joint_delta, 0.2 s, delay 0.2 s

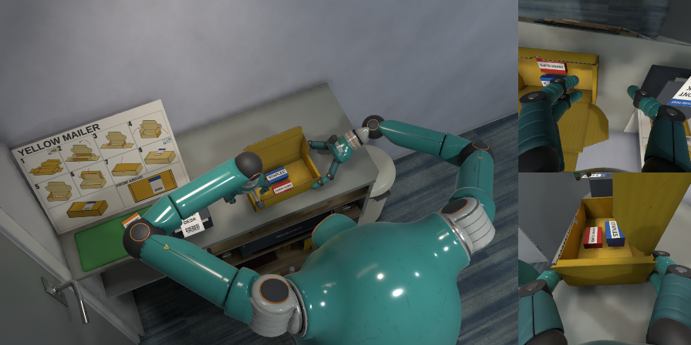R joints 45 53 -49 93 127 -49 11, 445 -62 881, 0 92 -40, 100 1 1, 104, tips 0 -61 146, 12 60 147, -12 61 147. L joints 84 62 -67 125 81 -88 -6, 402 154 964, 18 1 -98, -5 100 0, 67, tips 0 42 146, 12 -44 147, -12 -41 147. Torso joints 480. Base. Camera -247 338 2332, 45 -16 -88, -39 -92 -4

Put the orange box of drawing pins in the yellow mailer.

R500499500499500500500485t500527501i500476501m500477501 L449672516513531559379499t500500500i500503500m500500500
